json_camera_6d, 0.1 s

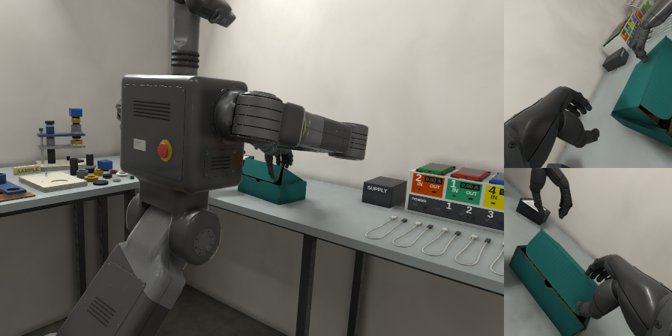R 87 7 1432, 12 85 52, 43 -51 74, 56, tips 15 11 124, 21 83 125, 4 83 125, -12 83 121, -28 85 109. L -11 -80 1630, 35 88 32, -93 36 3, 39, tips 16 -20 125, 21 -74 126, 4 -74 126, -13 -74 122, -27 -76 109. Base. Camera 395, 5 -98 -19
{"right": {"position": [0.087, 0.007, 1.432], "rotation": [-0.896, -0.134, 0.424, 0.428, -0.515, 0.742], "gripper": 0.056, "thumb": [0.015, 0.011, 0.124], "index": [0.021, 0.083, 0.125], "middle": [0.004, 0.083, 0.125], "ring": [-0.012, 0.083, 0.121], "little": [-0.028, 0.085, 0.109]}, "left": {"position": [-0.011, -0.080, 1.630], "rotation": [0.092, 0.308, -0.947, -0.931, 0.365, 0.028], "gripper": 0.039, "thumb": [0.016, -0.020, 0.125], "index": [0.021, -0.074, 0.126], "middle": [0.004, -0.074, 0.126], "ring": [-0.013, -0.074, 0.122], "little": [-0.027, -0.076, 0.109]}, "base": [0.000, 0.000, 0.000]}

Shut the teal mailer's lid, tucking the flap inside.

{"right": {"position": [0.088, 0.008, 1.432], "rotation": [-0.896, -0.134, 0.423, 0.428, -0.517, 0.742], "gripper": 0.053, "thumb": [0.015, 0.014, 0.124], "index": [0.021, 0.083, 0.125], "middle": [0.004, 0.082, 0.125], "ring": [-0.012, 0.083, 0.121], "little": [-0.028, 0.085, 0.109]}, "left": {"position": [0.007, -0.072, 1.626], "rotation": [-0.037, 0.314, -0.949, -0.969, 0.220, 0.111], "gripper": 0.039, "thumb": [0.015, -0.020, 0.125], "index": [0.021, -0.073, 0.125], "middle": [0.004, -0.074, 0.125], "ring": [-0.013, -0.074, 0.122], "little": [-0.027, -0.076, 0.109]}, "base": [0.000, 0.000, 0.000]}
